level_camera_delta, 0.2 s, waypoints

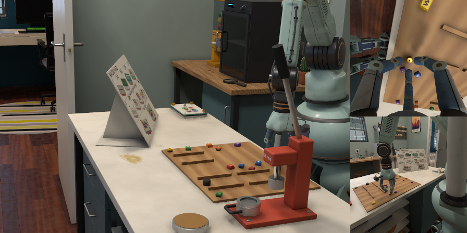R 339 542 1539, 0 100 1, -99 0 -14, 28, tips 0 -22 147, 19 11 146, -19 11 146. Base. Camera 590, 1 26 96, 100 -2 0

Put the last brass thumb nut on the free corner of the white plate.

R497501500500500500501t500500500i500500500m500499500
